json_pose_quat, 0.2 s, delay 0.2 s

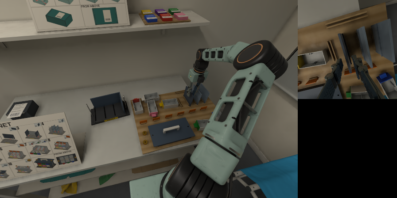R 552 -302 122, 0 0 -100, 4 -100 0, 30. Base. Head -12 47. Camera -2 118 740, 66 -14 -73, -21 -98 0
{"arm": {"position": [0.552, -0.302, 0.122], "rotation": [0.001, -1.000, -0.020, 0.002], "gripper": 0.030}, "base": [0.000, 0.000, 0.000], "head": [-0.211, 0.824]}

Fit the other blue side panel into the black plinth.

{"arm": {"position": [0.552, -0.302, 0.114], "rotation": [0.000, -1.000, -0.021, 0.001]}}
